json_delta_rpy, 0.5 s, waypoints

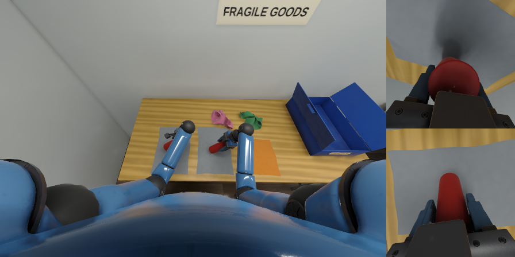R 451 -181 99, 3 41 -91, 100 5 6, 57. L 473 121 98, 5 43 -90, -99 -11 -10, 57. Base. Head 0 58. Camera 100 0 866, 53 0 -85, 0 -100 0

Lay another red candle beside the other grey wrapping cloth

{"right": {"position": {"x": -10.3, "y": 15.2, "z": -40.4}, "rotation": {"roll": 9.6, "pitch": 3.6, "yaw": -2.9}, "grip": 0.55}, "left": {"position": {"x": -26.3, "y": 8.7, "z": -38.2}, "rotation": {"roll": 8.8, "pitch": 6.4, "yaw": -5.7}, "grip": 0.55}, "base": {"forward": 0.0, "left": -0.1, "turn_left": 0.0}}
